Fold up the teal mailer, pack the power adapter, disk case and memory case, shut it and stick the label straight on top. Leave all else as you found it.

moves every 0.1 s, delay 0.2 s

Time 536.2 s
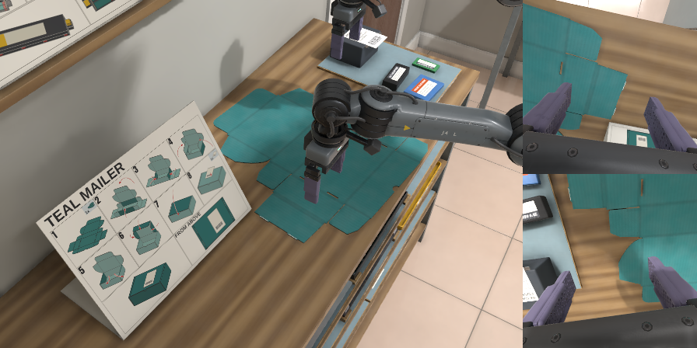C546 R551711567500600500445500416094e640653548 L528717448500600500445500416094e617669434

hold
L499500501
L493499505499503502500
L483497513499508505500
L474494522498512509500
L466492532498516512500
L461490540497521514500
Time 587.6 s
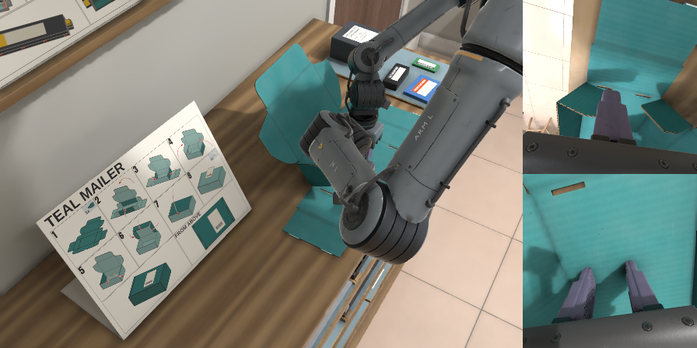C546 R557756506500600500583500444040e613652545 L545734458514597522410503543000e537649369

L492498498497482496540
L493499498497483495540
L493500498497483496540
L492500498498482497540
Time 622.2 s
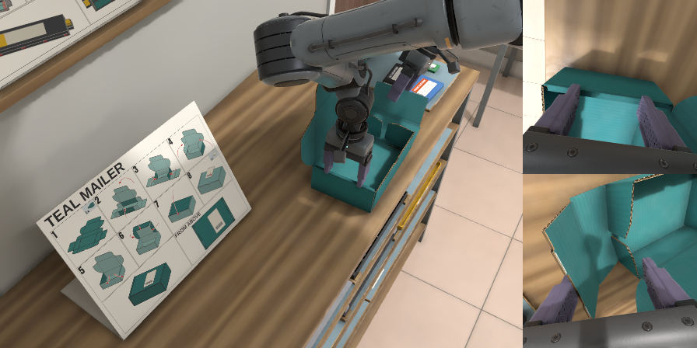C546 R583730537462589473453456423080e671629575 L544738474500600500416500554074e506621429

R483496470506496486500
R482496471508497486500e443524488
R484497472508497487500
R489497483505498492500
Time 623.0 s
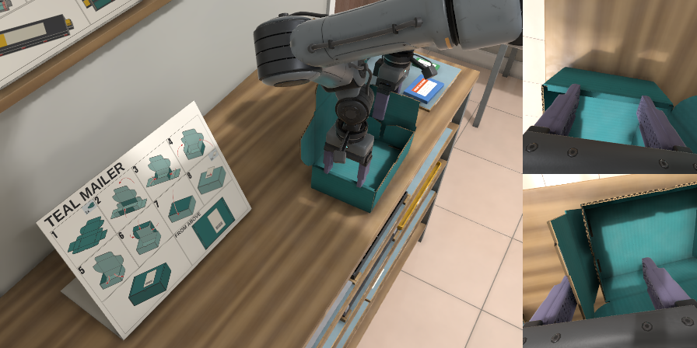C546 R574726523492599487449485415080e642641570 L544738474500600500415500553074e506621429

R522484537504500497500
R513490523
R505497508501500499500
hold
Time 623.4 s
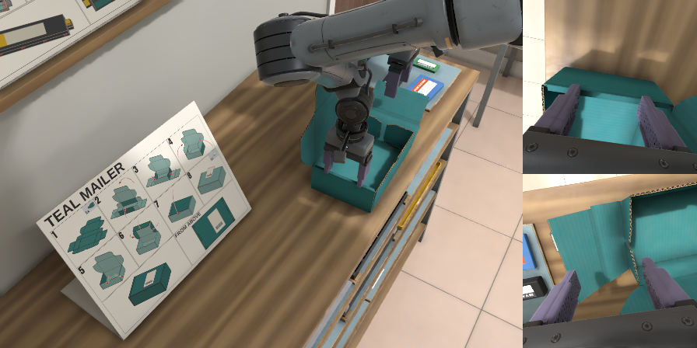C546 R583720538495600492448491415080e650634576 L544738474500600500415500553074e506621429

hold
R512506518497500502480
R525512535494500504500
R532514543494500504500
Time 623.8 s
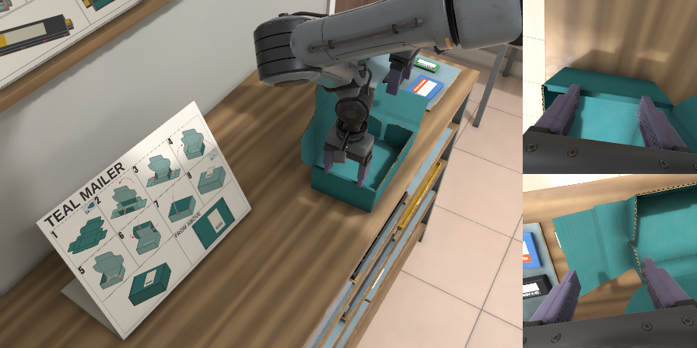C546 R584721540495599491448489415080e653632577 L544738474500600500415500553074e506621429

R529516540493500504500
R527522537494500504500
R524529532495500504500
R516540521e500507496
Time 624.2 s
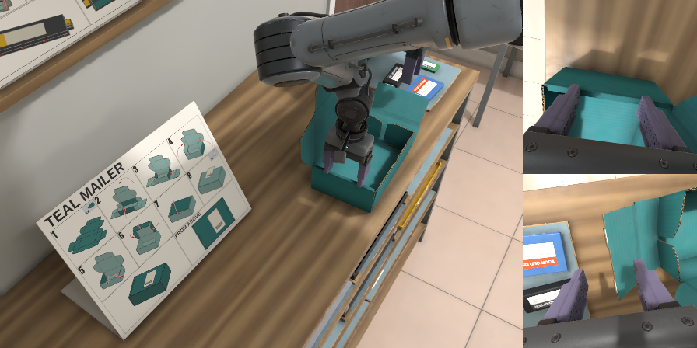C546 R598728558489598481449478417060e669623579 L544738474500600500415500553074e506621429

R508545510499500501500
R497528497
R493506486
R490486483
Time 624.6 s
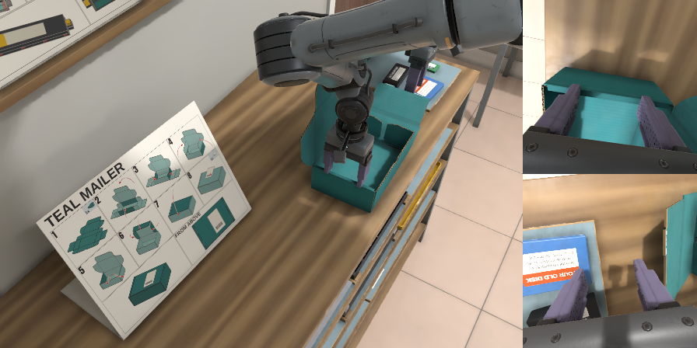C546 R601744562487597478450474417060e667628576 L544738474500600500415500553074e506621429

R490476481
R488474480
R487478477500500500510
R486483476499500500500
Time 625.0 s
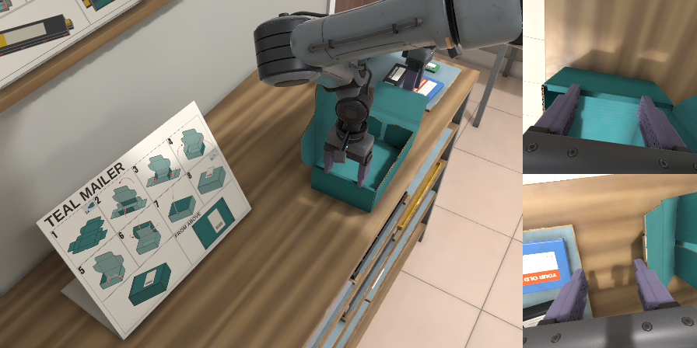C546 R596736554487597479450475417060e667627577 L544738474500600500415500553074e506621429

R487487476498500500520
R486491474497500501500
R484495473496500502500
R485500474496500502500
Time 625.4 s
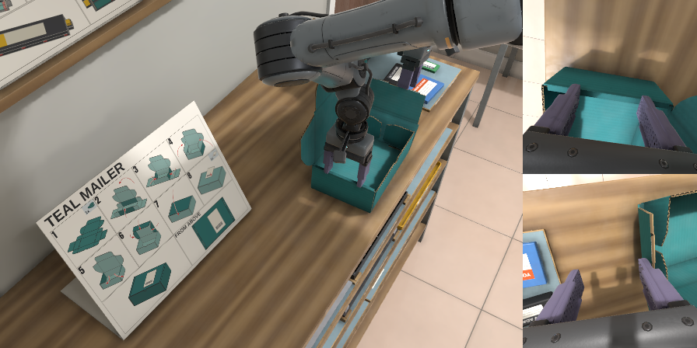C546 R590730544486596476450472418079e665629577 L544738474500600500415500553074e506621429

R486505476496500502500
R487510475e487513493
R486512474
R487515477
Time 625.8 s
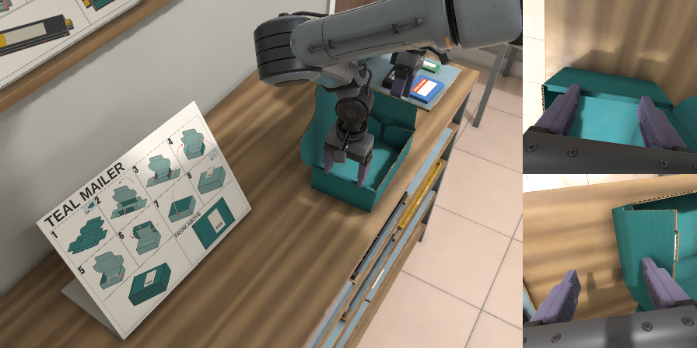C546 R583731533483594471451467420080e660635574 L544738474500600500415500553074e506621429

R488517480
R490518483
R492518485500500501485
R495518490501500500500
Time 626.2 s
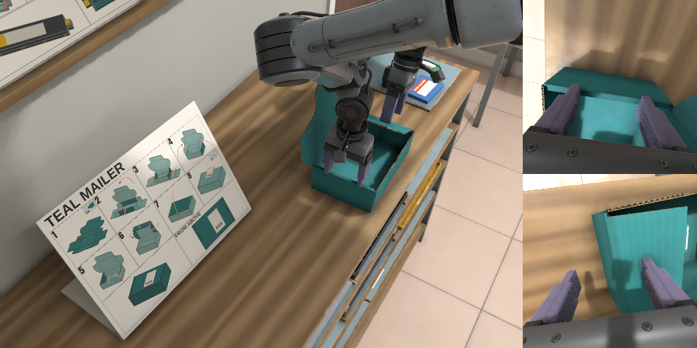C546 R578738524483594471451467419079e653642569 L544738474500600500415500553074e506621429

R498518495504500497472
R500517499509500495500
R502516501512500493466
R504516504515500491500
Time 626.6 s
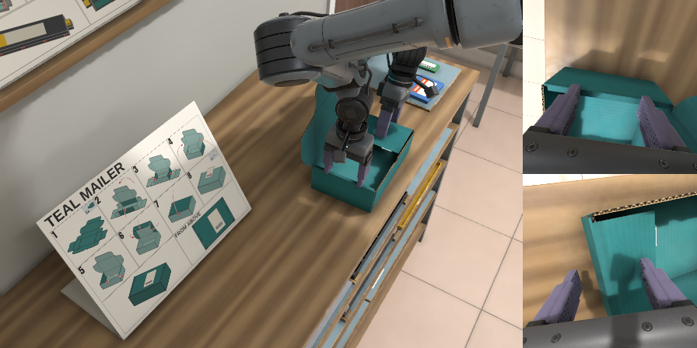C546 R576745521486596477450473418061e649646564 L544738474500600500415500553074e506621429

R504515505516500490489
R504514505516500490500
R504511507516500491500
R503506506510500495500
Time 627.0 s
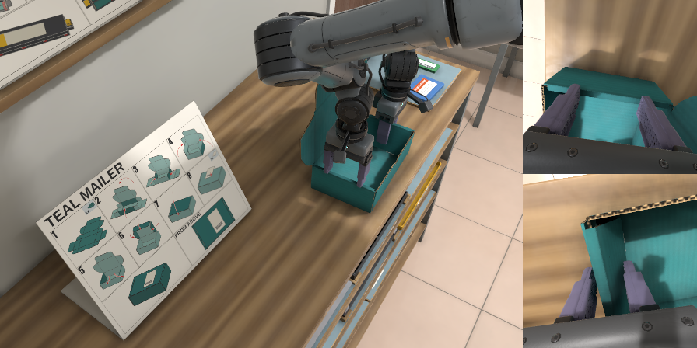C546 R577752522500600499448499415036e638651558 L544738474500600500415500553074e506621429

R504504506504500498500
R505503506
R505503506502500499500
hold
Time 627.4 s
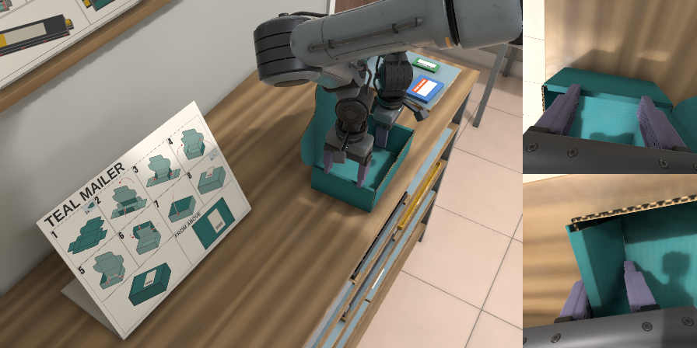C546 R577753522504600506449508415037e635653555 L544738474500600500415500553074e507621429

R505503506502500499463
hold
hold
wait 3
R503504500503500498500
